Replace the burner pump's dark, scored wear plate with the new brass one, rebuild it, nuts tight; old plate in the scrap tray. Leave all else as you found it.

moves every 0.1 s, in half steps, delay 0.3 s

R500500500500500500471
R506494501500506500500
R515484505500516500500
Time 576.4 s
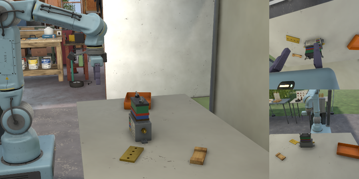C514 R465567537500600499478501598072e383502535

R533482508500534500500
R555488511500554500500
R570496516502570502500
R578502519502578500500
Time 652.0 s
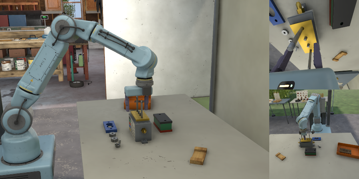C514 R510597535500600500598500522061e434516548

R436572469
R455580476
R474572486
R491550494
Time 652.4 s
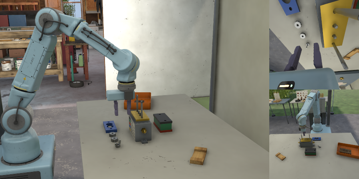C514 R492602526500600500598500522037e423510543

R498528500
hold
hold
hold
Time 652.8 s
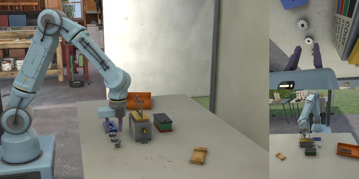C514 R486616523500600500598500522037e426512542

R500516500
R498530500
R494530499
R490522498
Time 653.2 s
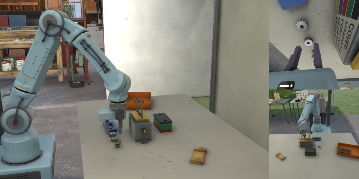C514 R486618523500600500598500522037e427512542

R492512499
hold
hold
R500500500500500500492
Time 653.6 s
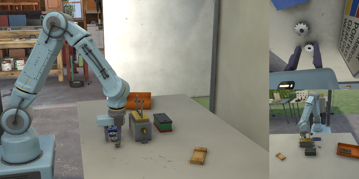C514 R484624523500600500598500522037e430514542

hold
hold
hold
R500500500500500500485
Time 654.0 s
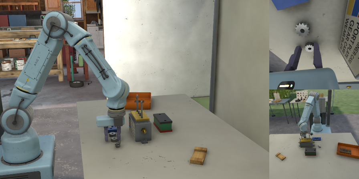C514 R484624523500600500598500522033e430514542

hold
hold
hold
hold
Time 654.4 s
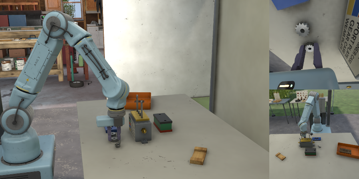C514 R484624523500600500598500522024e430514542

hold
R500484502
R502466502
R510444504
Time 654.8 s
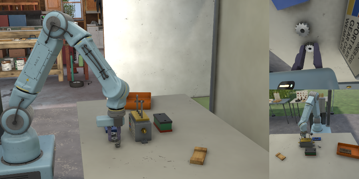C514 R484624523500600500598500522023e430514542

R521428508
R530416513
R536412516
R538412516
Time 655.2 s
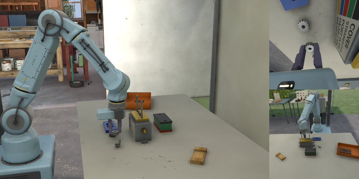C514 R486615523500600500598500522023e426512542

R542412517
R549414520
R551426523
R551448523
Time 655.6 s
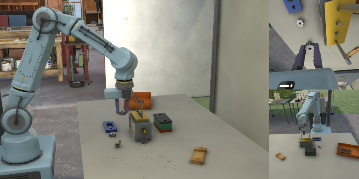C514 R494595527500600500598500521023e421509543

R547480520
R540522517
R528554513
R515566507
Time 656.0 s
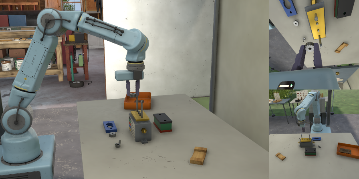C514 R504581532500600500598501521023e424511545

R506562501
R502548500
R500534500
R500516500
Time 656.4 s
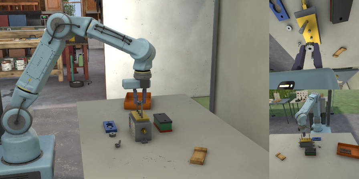C514 R510592534499600500598501522023e432515547

hold
hold
hold
hold
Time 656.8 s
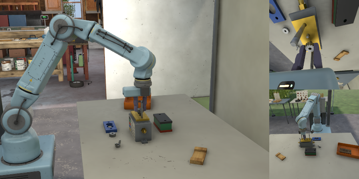C514 R510598534500600500598500521023e435517547

R498500498
R498502498
R500506500
R500508500
R500510500
R500508500
R500508500
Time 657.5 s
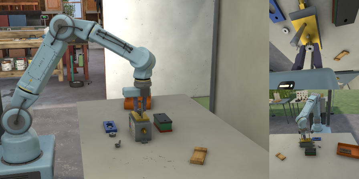C514 R510599534500600500598500521023e435517547

R500508500
R500510500
hold
R500502500
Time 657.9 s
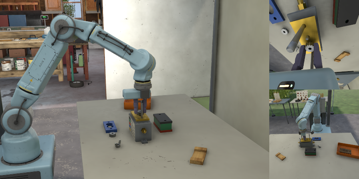C514 R510601534500600500598500522023e435517547

hold
hold
R500502500500500498514
hold
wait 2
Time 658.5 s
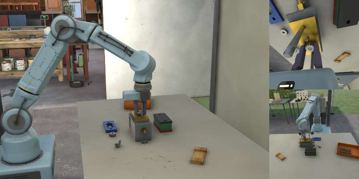C514 R510602534500600500598500522023e436517548

hold
hold
R502496500
R508488501
R508474501
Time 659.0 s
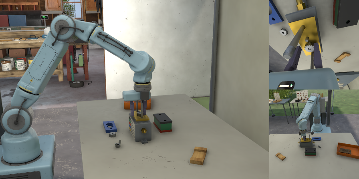C514 R510602534501600500598499522037e436517547

R500456500
R482454499
R460472499
R441500500
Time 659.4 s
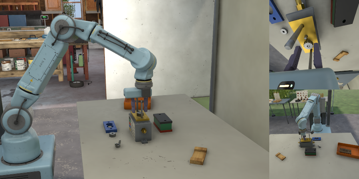C514 R511598534500600500598500521037e436517547

R427528502
R425550502
R431562501
R439570500500500502500
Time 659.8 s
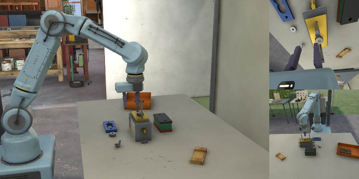C514 R501594534501600500598499521037e427512546

R455570501
R472562499
R484548499
R494528499
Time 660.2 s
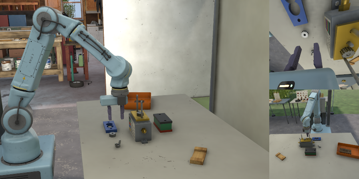C514 R486609534500600500598500522037e420509546

R500510500
R500502500
hold
hold
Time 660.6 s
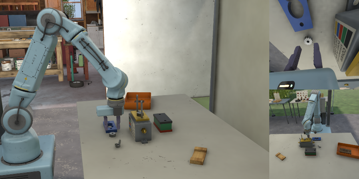C514 R483618534500600500598500521037e423511546

R500516500
R500530500
R494530499
R488522498
R492512499
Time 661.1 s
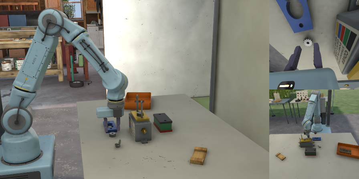C514 R483620534500600500598500521037e425511546

hold
hold
R500500500500502500492
hold
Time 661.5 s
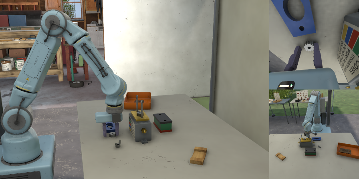C514 R482624534500600500598500522037e427512547

R500500500500500500500
hold
R500500500500500500484
hold
hold
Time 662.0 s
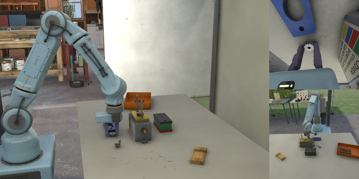C514 R482624534500600500598500521029e427513547

hold
hold
hold
R500482500
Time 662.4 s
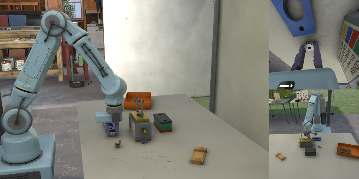C514 R482624534500600500598500521024e427512547

R502460500
R512434502
R528414505
R543410507
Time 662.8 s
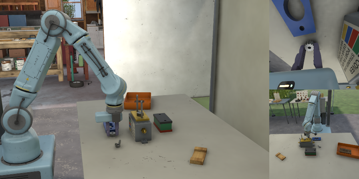C514 R482623534500600500598500521023e426512546

R563416512
R576434517
R584450518
R579476515
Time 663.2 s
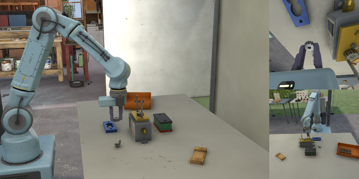C514 R487605535500600500598500521023e419509546

R561502510
R534518506
R512524502
R500516500
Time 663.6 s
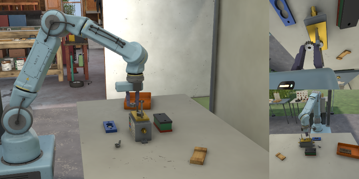C514 R504594538500600500598500521023e428513548

hold
hold
hold
R500502502
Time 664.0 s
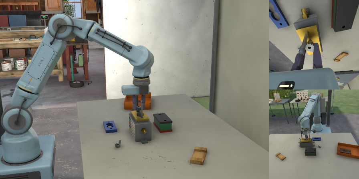C514 R509598539500600500598500521023e433516549

hold
R500506500
R500508500
R500510500
R500508500
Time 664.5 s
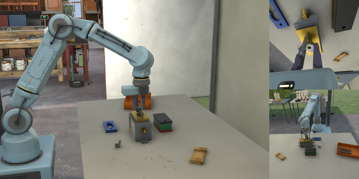C514 R509598539500600500598500521023e433516549

R500508500
R500508500
R500510500
R500508500
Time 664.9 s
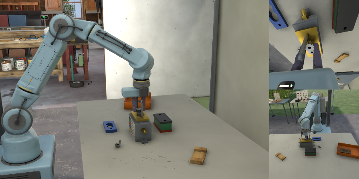C514 R509600539500600500598500521023e434516549

R500504500
hold
hold
R500502500500500500514
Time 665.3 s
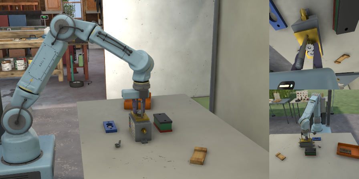C514 R509602539500600500598500521023e434517550

hold
hold
hold
hold
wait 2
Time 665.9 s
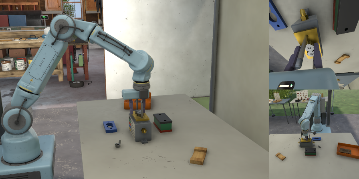C514 R509602539500600500598500521037e434517550

hold
R502496500
R508486501
R510468502
R504444501
R493422503
R484410510
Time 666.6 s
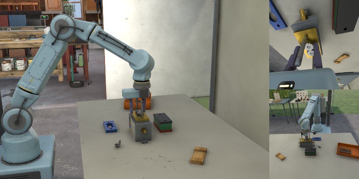C514 R509601539500600500598500521037e435517550

R473420518502498500521
R457448525
R443488535500500500500
R437530540
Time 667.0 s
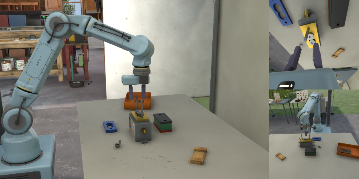C514 R508585540500600500598500521037e429514549

R437558540
R442574535
R450582532
R459586528
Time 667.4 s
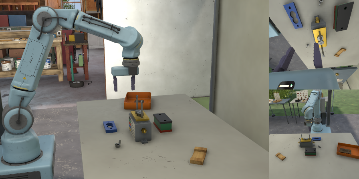C514 R497582548500600500598500521058e417509548

R464590522
R473588516
R482574511
R491554507
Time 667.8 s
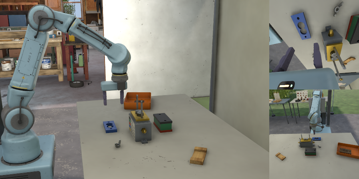C514 R486599555500600500598499521058e414508550

R498530502
R500512500
R500502500
hold
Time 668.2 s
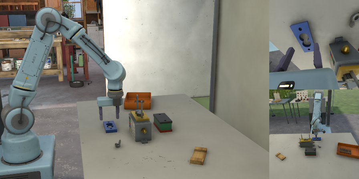C514 R481616557500600500598500521058e419510553

hold
R500516500
R500530500
R496532499
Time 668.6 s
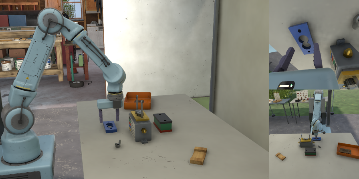C514 R481617557500600500598500521058e420510554

R492526497
R494516497
hold
hold
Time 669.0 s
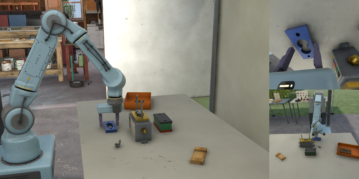C514 R481623557500600500598500521058e423512555

R500500500500500500494
hold
hold
hold
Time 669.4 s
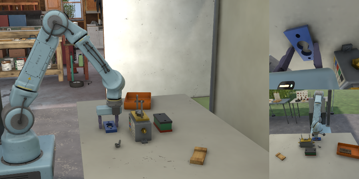C514 R480624557500600501598500521058e424512555

R500500500500500500485
hold
hold
hold
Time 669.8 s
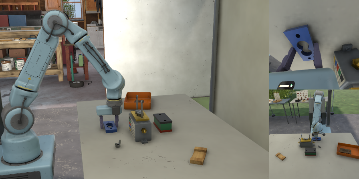C514 R480624557500600501598500521051e424512555

hold
hold
R500482500
R502458500
